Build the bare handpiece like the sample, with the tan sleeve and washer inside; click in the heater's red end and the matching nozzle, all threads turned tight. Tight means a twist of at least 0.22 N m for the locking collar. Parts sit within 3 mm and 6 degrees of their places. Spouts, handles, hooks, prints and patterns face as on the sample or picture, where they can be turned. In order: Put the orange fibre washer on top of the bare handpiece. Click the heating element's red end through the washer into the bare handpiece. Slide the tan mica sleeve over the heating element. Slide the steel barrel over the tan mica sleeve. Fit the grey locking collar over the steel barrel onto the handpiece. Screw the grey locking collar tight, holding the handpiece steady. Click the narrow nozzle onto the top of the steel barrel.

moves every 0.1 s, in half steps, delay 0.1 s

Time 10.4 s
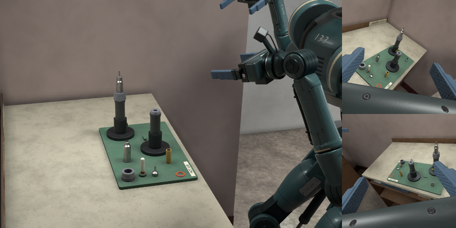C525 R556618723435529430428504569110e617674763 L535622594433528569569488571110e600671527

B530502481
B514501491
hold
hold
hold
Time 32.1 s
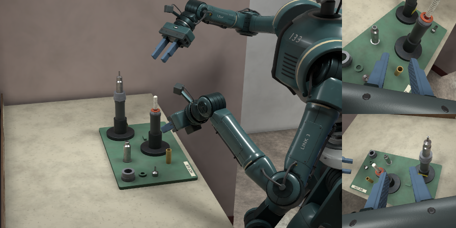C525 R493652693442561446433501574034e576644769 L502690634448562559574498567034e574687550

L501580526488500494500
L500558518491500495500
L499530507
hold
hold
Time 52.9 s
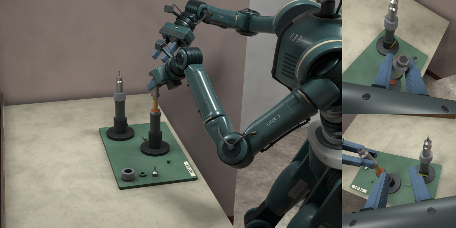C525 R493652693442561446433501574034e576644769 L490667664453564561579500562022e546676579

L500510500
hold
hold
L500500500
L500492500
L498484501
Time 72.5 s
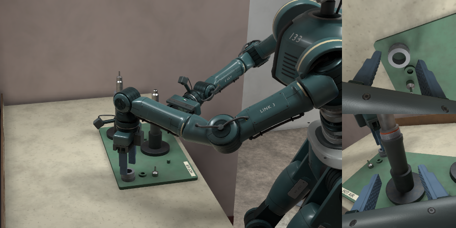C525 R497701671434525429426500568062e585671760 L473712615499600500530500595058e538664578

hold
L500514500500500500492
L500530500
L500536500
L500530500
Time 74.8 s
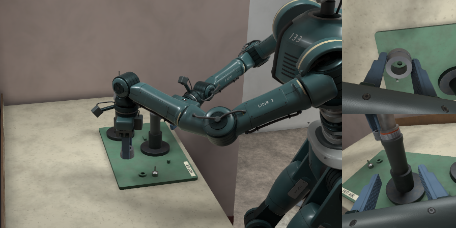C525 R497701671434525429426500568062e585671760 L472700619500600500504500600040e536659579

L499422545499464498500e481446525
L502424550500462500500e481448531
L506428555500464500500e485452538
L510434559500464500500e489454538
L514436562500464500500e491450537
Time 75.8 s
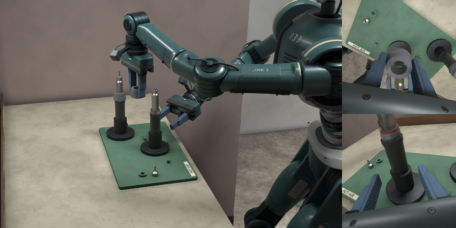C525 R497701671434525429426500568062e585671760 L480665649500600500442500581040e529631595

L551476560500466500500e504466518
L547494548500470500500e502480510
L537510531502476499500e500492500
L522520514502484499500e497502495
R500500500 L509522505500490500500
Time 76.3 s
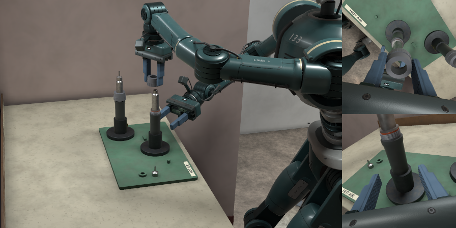C525 R497701671434525429426500568062e585671760 L491663661500600501422500563040e529624599

hold
L500508500
hold
hold
R487498486 L500504500
R475498474501500497500 L501510502
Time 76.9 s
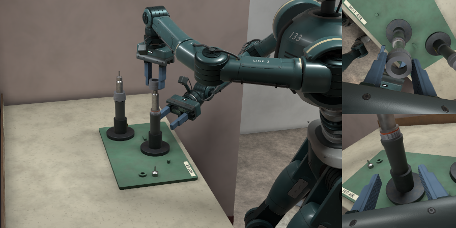C525 R497701671434525429426500568062e585670760 L491665662500600500421500561040e529625598

R466500465 L501524502
R468502464 L500536500502500499500
R470500465 L500540500
R476500472 L500536500
R486500484 L500522500
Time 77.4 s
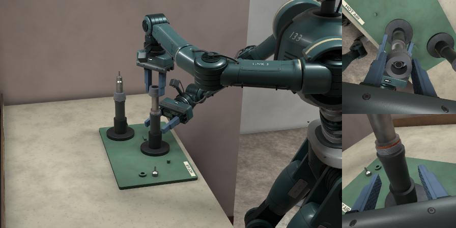C525 R489701663435526429426501568062e578675752 L491672662500600501421500561040e529629597

hold
L500500500
hold
R500500500500500500460 L500502500
R500500500500500500460 L500516500
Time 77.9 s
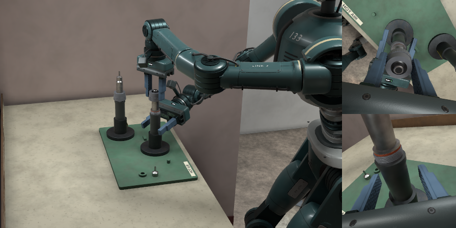C525 R487701661435526429427500568062e577677750 L492675662500600501421500561040e529630597

R500500500500500500460 L500534500
R500500500500500500460 L500542500
R500500500500500500460 L500538500
L500526500
L500516500
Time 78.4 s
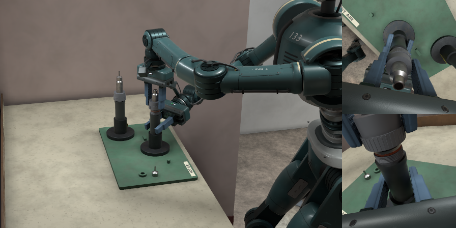C525 R487701661435526429426500568034e577677750 L492683662500600501421500561040e529634597

L500506500
L500504500
hold
hold
hold
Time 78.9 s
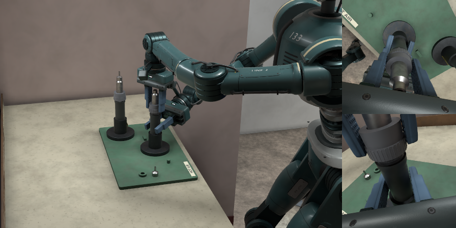C525 R487701661435526429427501568034e577677750 L492685662500600501421500561040e529635597

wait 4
L498498501500544500500
L498498501500590500500
L500498500500612500500
L500498500501614502500
L500498500501614502500
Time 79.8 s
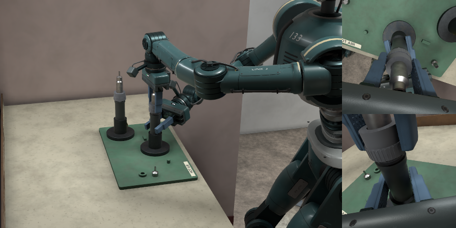C525 R487701661435526429427501568034e577677750 L492685662501600501470500595040e529634597

L500498500500608500500
L500498500500582500500
L500498500500556500500
L500498500500542500500
L500498500500538500500
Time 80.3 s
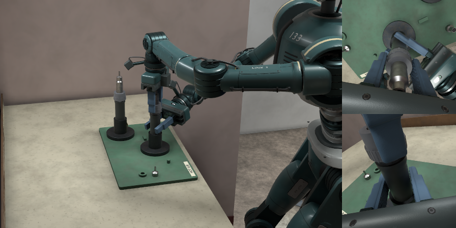C525 R487701661435526429427501568034e577677750 L492685662500600501543499590040e529633596

L500498500500536500500
L500498500500542500500
L500498500500568500500
L500498500500594500500
L500498500500608500500
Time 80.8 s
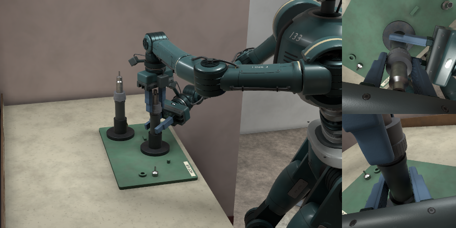C525 R487701661435526429427501568034e577677750 L492685662500600501580500560040e529632596

L500498500500612500500
L500500500500614500500
L500500500500608500500
L500498500500584500500
L500498500500556500500
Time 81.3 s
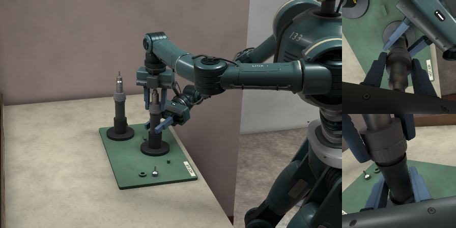C525 R487701661435526429427501568034e577677750 L492685662500600501595500468040e529631596

L500498500500540500500e499508503
Re495500504 L500498500500538500500
L500498500500538500500
L500498500500542500500
L500500500500566500500
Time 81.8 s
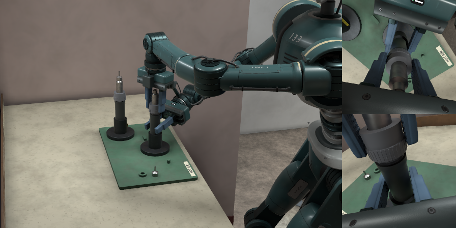C525 R487701661435526429427501568034e577677750 L492685662500600501576501435040e529632596

L500500500500594500500
L500500500500610500500
L500500500500608500500
L500500500500584500500
L498500501500556500500
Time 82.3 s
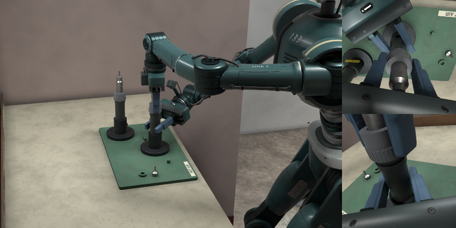C525 R487701661435526429427501568034e577677750 L492685662500600501502501400040e529631596

L498500501500540500500
L500500500500538500500
R500500500 L500500500500538500500
L500500500500542500500
L500500500500566500500
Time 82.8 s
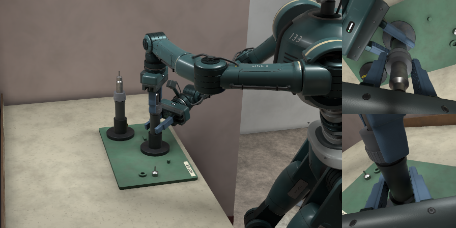C525 R487701661435526429427501568034e577677750 L492685662500600501465501406040e529631596

L500500500500588500510
L500500500500564500500
L500500500500526500500
hold
hold
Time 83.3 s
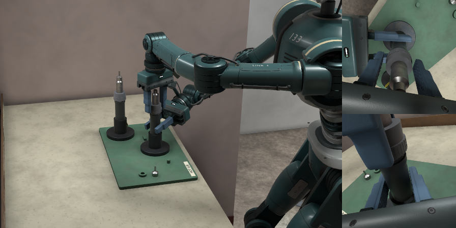C525 R487701661435526429427501568034e577677750 L492685662500600501426501432050e529630596

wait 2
L500500500500456500500
L500500500500414500500
L500500500500394500500
L500500500500392500500
L500500500500390500500
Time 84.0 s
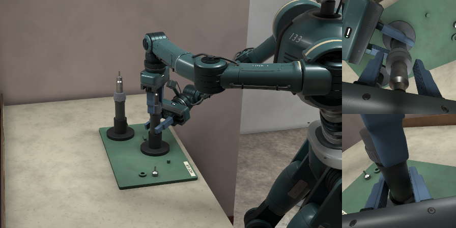C525 R487701661435526429427500568034e577677750 L492685662500600501467501406050e529630596

L500500500500390500500
L500500500500392500500
L500500500500392500500
L500500500500392500500
L498500501500392500500
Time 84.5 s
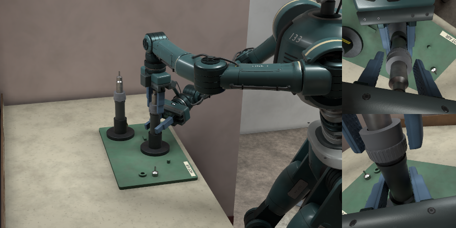C525 R487701661435526429427500568034e577677750 L492685662500600501560501420050e529631596

L498500501500392500500
L500500500500392500500
L500500500500390500500e501512502
L500500500500390500500
L500500500500392500500
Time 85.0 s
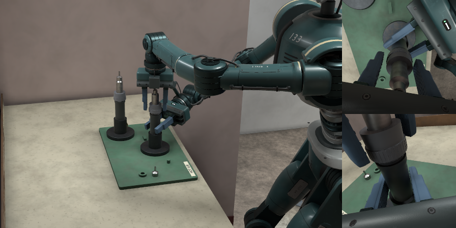C525 R487701661435526429427500568034e576676750 L491685662500600501600500505050e529632596

L500500500500392500500
L500500500500392500500
L500500500500392500500
L500500500499392498500
L500500500499390498500
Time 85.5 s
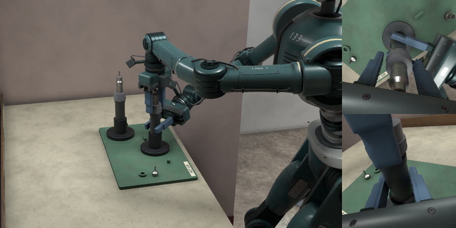C525 R487701661435526429427500568034e576676750 L491685662500600501552499586050e529633596

L500500500498392501500
L500500500498392501500
L500500500500392500500
L500500500500390500500
L500500500500392500500
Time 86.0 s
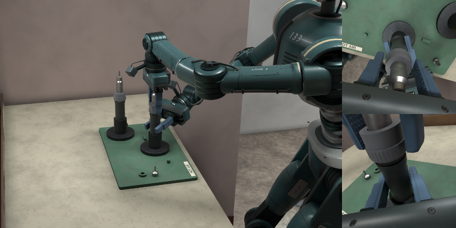C525 R487701661435526429427500568034e576676750 L491685662500600501458499591050e529634597

L500500500500392500500
L500500500500392500500
L500500500500406500486
L500500500500478500500
L500500500500556500500
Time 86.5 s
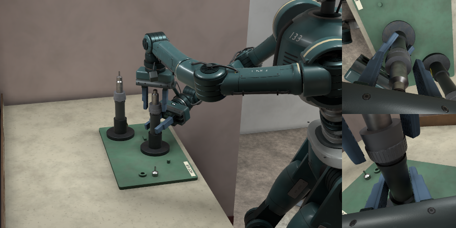C525 R487701661435526429427500568034e576676750 L491685662500600501402500519048e529636597

L499500498500600500500
L499500498500608500500
L499500498500608500494
L497500499500610500500
L498500501500610500500
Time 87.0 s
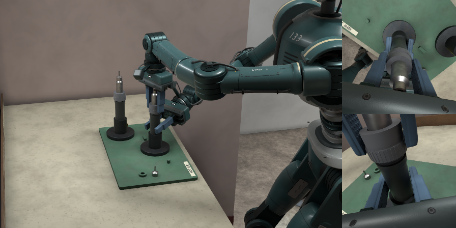C525 R487701661435527429427501568034e576676750 L492685662501600501441500581040e529634597

L498500501501608502500
L498500501501608502500
L498500501501608502500
L498500501501610502500
L498500501500610500500
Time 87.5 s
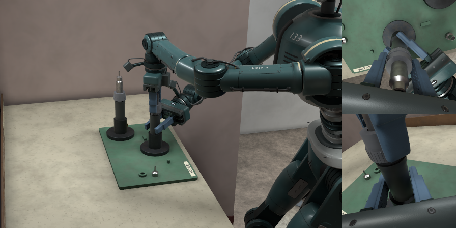C525 R487701661435527429427501568034e576676750 L492685662501600501534499594040e529633597

L498500501500608500500
L498500501501608502500
L500500500503610501500
L500500500500610500500e500504500
L500500500500608500500
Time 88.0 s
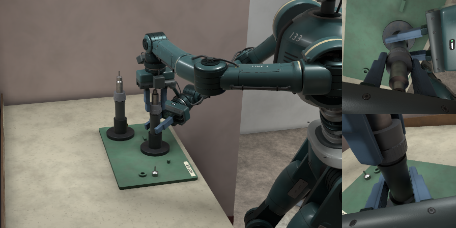C525 R487701661435526429427501568034e576676750 L492685662500600501597499524040e529631596

L500500500500608500500
L500500500500608500500
L500500500500610500500
L500500500500610500500
L500500500500608500500
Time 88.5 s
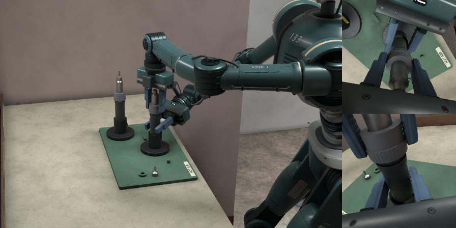C525 R487701661435526429427501568034e577677750 L492685662500600501574500433040e529631596

L500500500500608500500
L500500500500608500500
L500500500499610498500
L500500500499610498500
L500500500500608500500
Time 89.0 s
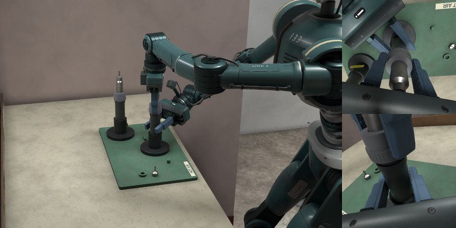C525 R487701661435526429427500568034e577677750 L491685662500600501486501401040e529630596

L500500500500600500510
L500500500500566500500
hold
hold
L500500500500500500500
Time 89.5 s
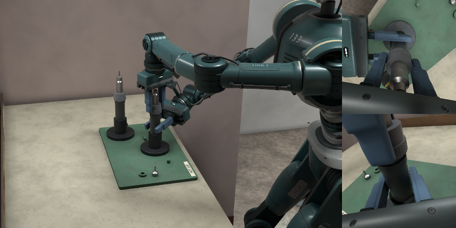C525 R487701661435526429427500568034e577677750 L492685662500600501426501432040e529630596

hold
hold
hold
hold
hold
L500500500500456500500
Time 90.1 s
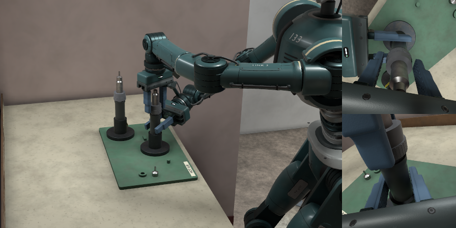C525 R487701661435526429427500568034e577677750 L491685662500600501426501432050e529630596

L500500500500414500500
L500500500500394500500
L500500500500392500500
L500500500500390500500
L500502500500390500500
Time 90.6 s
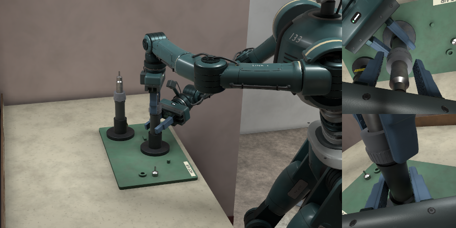C525 R487701661435526429427500568034e577677750 L491685662500600501496501400050e529630596

L500502500500392500500
L500500500500392500500
L500498500500392500500e501512502
L500500500500392500500
L500502500500392500500
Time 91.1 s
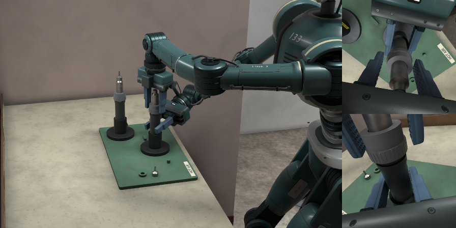C525 R487701661435526429427500568034e576677750 L491685662500600501580500440050e529631596

L500500500500390500500
L500500500500390500500
L500500500500392500500
L500500500500392500500
L500498500500392500500
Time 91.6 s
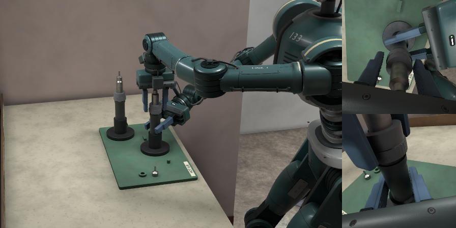C525 R487701661435526429427500568034e576676750 L491685662500600501594499534050e529633596

L500500500500392500500
L500500500500392500500
L500500500500392500500
L500500500499390498500
L500500500499390498500
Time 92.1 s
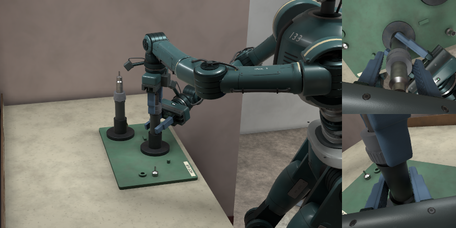C525 R487701661435526429427500568034e576676750 L491685662500600501525499597050e529634596

L500500500498392501500
L500500500498392501500
L500500500500392500500
L500500500500392500500
L500500500500392500500
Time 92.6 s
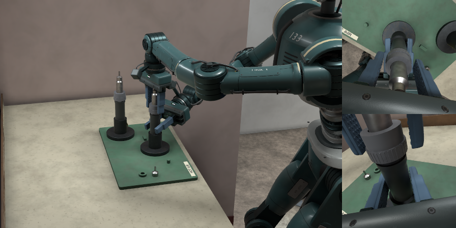C525 R487701661435526429427500568034e576676750 L491685662500600501433500575050e529635597

L500500500500392500500
L500500500500406500486
L500500500500478500500
L500500500500556500500
L498500501500600500500
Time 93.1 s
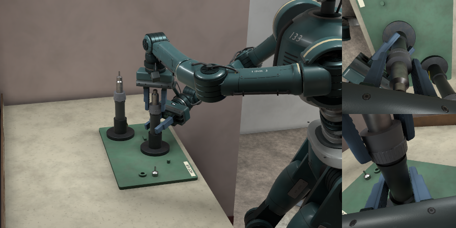C525 R487701661435526429427501568034e576676750 L492685662500600501404500526040e529636597

L500500500500610500500
L500500500500610500494
L500500500500608500500
L500500500500608500500
L500500500500608500500
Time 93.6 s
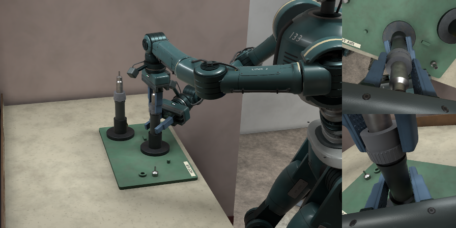C525 R487701661435526429427501568034e577676750 L491685662500600501467500594040e529634597

L500500500500608500500
L500500500500610500500
L500500500500610500500
L500500500500608500500
L500500500500608500500
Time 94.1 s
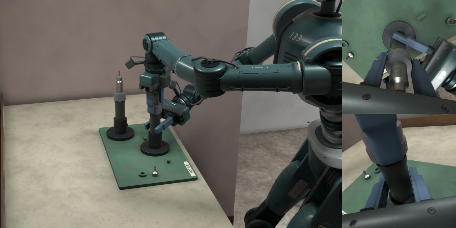C525 R487701661434526429427500568034e577676750 L492685662500600501560499580040e529632597

L500500500500608500500
L500500500500610500500
L499500498500610500500
L499500498500608500500
L499502498500608500500
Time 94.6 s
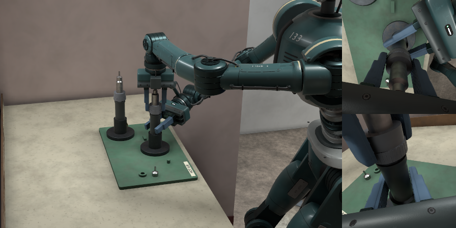C525 R487701661435526429427500568034e577676750 L492685662500600501600500494040e529631596

L499502498500608500500e500506500
L499502498500608500500
L499502498500608500500
L500502500500610500500
L498502501500610500500
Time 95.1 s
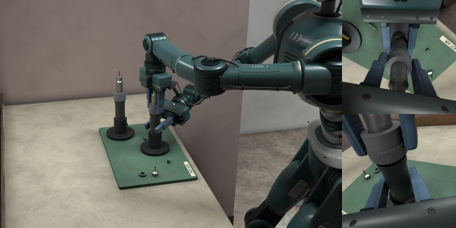C525 R487701661435527429427500568034e576676750 L492685662500600501552501414040e529631596

L498502501500610500500
L498502501500608500500
L498502501500608500500
L498502501500608500500
L500502500500602500510
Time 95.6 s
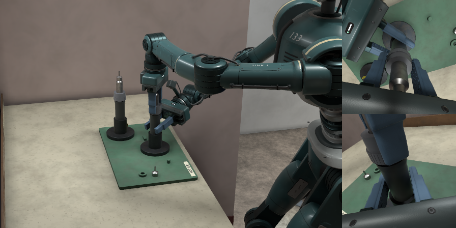C525 R487701661435527429427501568034e576676750 L492685662500600501458501409040e529630596

L500502500500566500500
L500502500500526500500
hold
hold
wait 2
L500498500500456500500
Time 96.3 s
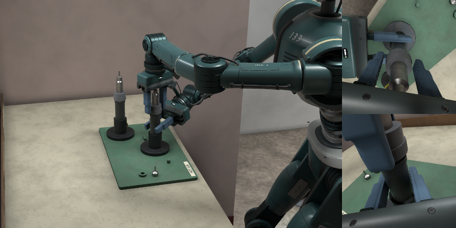C525 R487701661435526429427500568034e576676750 L492686662500600501426501432050e529630596

L500498500500414500500
L500500500500394500500
L500502500500392500500
L500500500498390501500
L500500500498390501500
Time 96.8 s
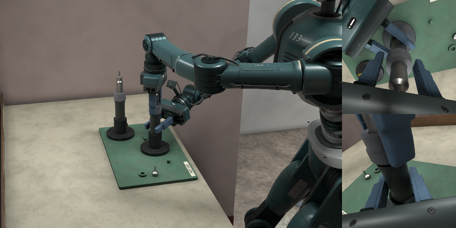C525 R487701661435526429427500568034e576676750 L492686662500600501486501401050e529630596

L498500501500392500500
L498500501500392500500
L500500500500392500500
L500500500500392500500e500510500
L500500500500392500500
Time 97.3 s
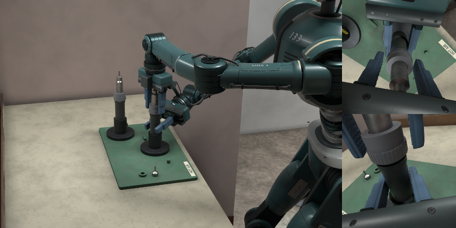C525 R487701661435526429427500568034e576676750 L492686662500600500574500433050e529631597

L500500500500390500500
L500498500500390500500
L500500500500392500500
L500500500498392501500
L500500500498392501500
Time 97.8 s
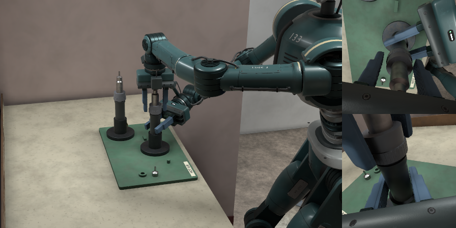C525 R487701661435526429427500568034e577677750 L491685662501600501597499524050e529632596

L500500500500392500500
L500500500500392500500
L500500500500390500500
L500500500500390500500
L500500500500392500500
